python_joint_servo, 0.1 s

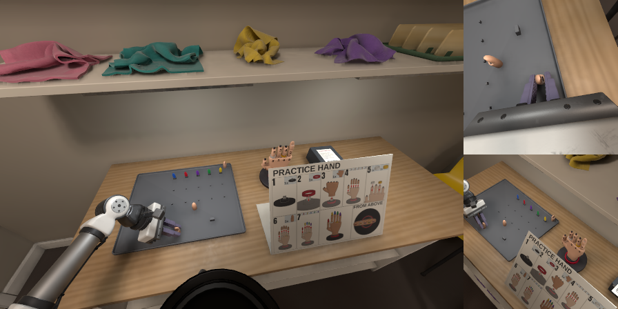R joints -103 79 100 119 69 78 79, 542 140 26, -2 -60 -80, -100 3 0, 17. Torso joints 630. Base. Camera 252 -13 629, 73 -12 -67, -16 -99 0
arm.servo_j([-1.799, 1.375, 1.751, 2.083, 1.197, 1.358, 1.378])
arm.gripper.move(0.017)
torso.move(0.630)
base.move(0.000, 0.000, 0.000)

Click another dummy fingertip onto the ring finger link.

arm.servo_j([-1.799, 1.388, 1.729, 2.092, 1.178, 1.367, 1.367])
arm.gripper.move(0.000)
